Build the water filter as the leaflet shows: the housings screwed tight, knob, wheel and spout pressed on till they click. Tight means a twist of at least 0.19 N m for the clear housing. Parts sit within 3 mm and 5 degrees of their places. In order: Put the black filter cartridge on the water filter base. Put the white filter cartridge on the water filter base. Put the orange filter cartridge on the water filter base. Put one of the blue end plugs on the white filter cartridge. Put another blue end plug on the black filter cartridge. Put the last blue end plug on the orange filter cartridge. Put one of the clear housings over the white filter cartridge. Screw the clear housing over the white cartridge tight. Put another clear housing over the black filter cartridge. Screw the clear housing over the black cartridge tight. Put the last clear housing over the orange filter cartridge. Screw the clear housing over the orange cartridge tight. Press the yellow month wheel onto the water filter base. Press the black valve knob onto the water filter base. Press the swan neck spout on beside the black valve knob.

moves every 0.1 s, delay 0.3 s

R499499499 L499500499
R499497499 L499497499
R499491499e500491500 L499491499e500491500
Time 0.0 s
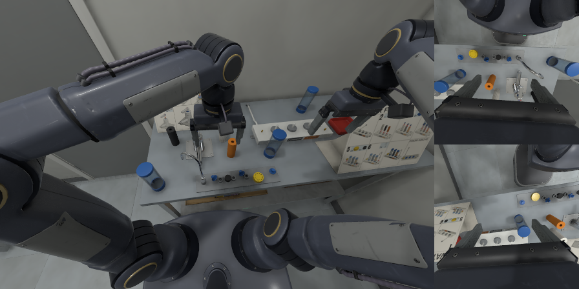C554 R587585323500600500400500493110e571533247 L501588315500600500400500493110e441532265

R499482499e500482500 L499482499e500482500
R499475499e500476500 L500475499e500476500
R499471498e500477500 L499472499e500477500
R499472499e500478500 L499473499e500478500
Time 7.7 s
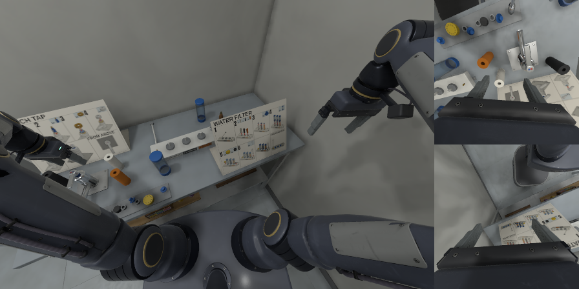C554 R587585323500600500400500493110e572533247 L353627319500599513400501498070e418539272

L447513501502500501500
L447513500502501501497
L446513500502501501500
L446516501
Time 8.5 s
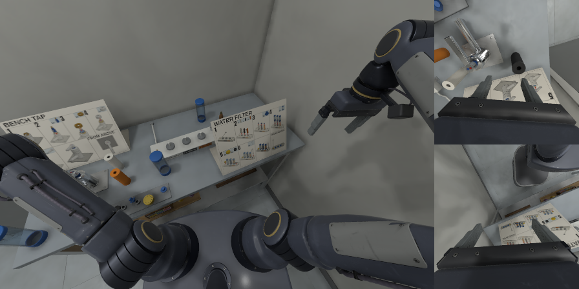C554 R587585323500600500400500493110e572533247 L312640319500599516400501499064e387572287

L501512500
L502506500
L501502500
hold
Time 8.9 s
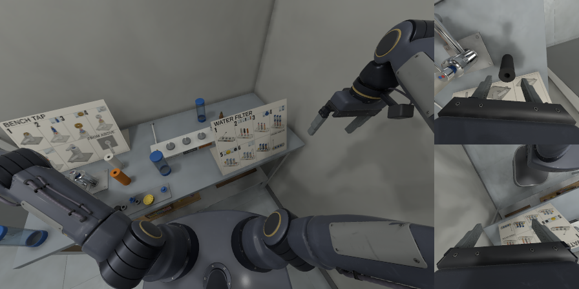C554 R587585323500600500400500493110e572533247 L308650319500599517400501499064e382580287

hold
hold
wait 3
L502498498
L503497498
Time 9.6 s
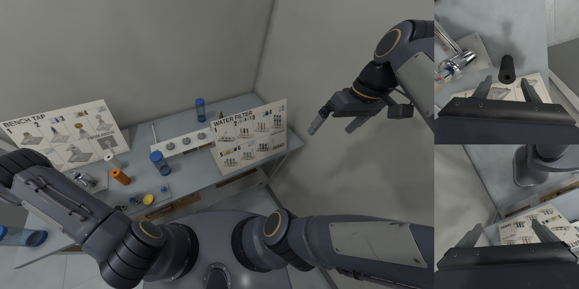C554 R587585323500600500400500493110e572533247 L308651320500599517400500499064e382580288

hold
hold
hold
L500513501
L499525502e497514506
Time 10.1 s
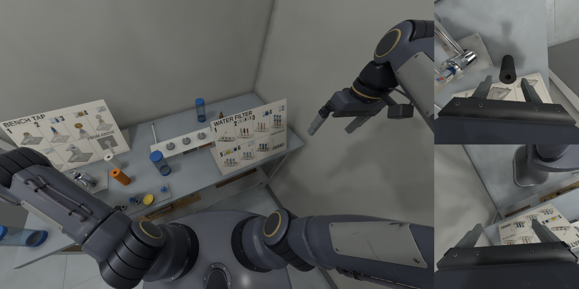C554 R587585323500600500400500493110e572533247 L308650319500599517400500499064e383579288

L499528501e497515506
L500519500500500501471e499508504
L501510498e499504503
L501503499e500502501
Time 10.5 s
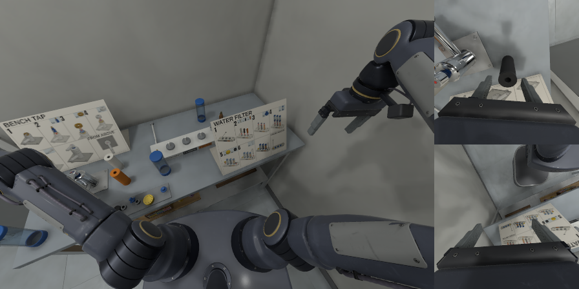C554 R587585323500600500400500493110e572533247 L308657320500599517400500499064e382584289

hold
hold
hold
hold
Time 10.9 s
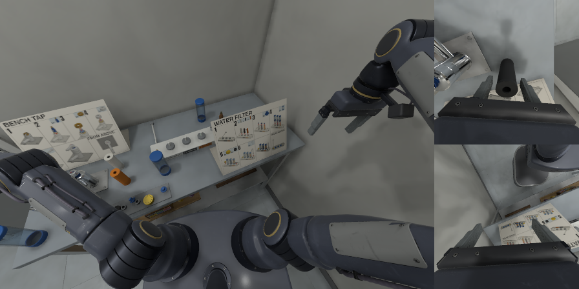C554 R587585323500600500400500493110e572533247 L308661320500599517400500499040e381584290

L501498499500500500494
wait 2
L503484500
L507470503
L518463514
L531469525
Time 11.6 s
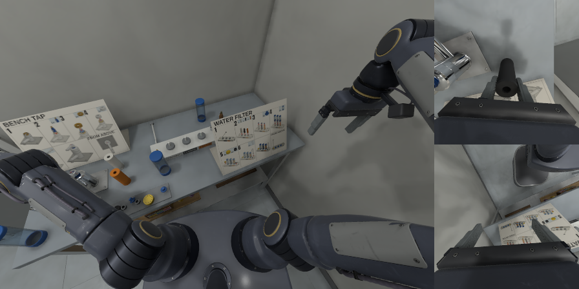C554 R587585323500600500400500493110e572533247 L308660320500599517400500499040e382584289

L541479533
L545487535
L546492536
L546491537e531480515
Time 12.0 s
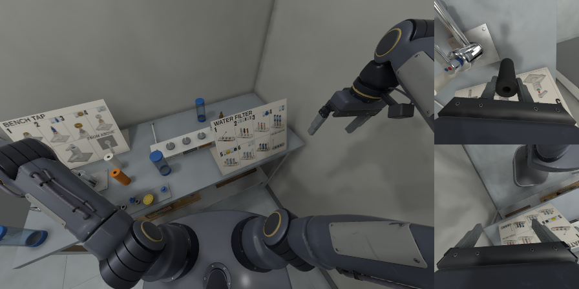C554 R587585323500600500400500493110e572533247 L318648329500599517400500499040e391572293

L545492536e529484515
L545492536e528487513
L547492536e527489511
L547492536e527491511
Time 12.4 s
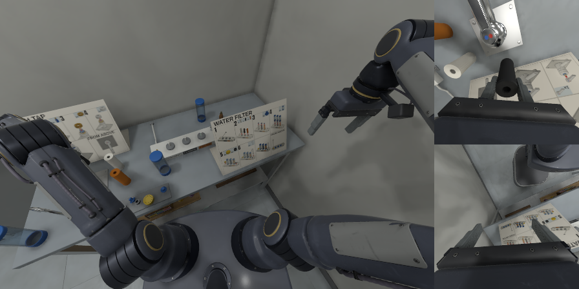C554 R587585323500600500400500493110e572533247 L339645346500599517400500499040e403564298

L547492535e527492511
L549493533
L550492529
L552492525
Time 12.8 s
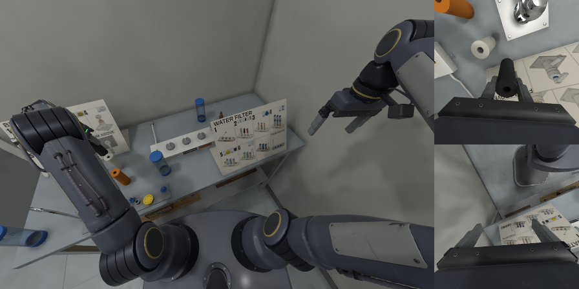C554 R587585323500600500400500493110e572533247 L355642359500599517400500499040e414560303

L554491522
L556492520
L556492515e531490500
L556493512e532490498
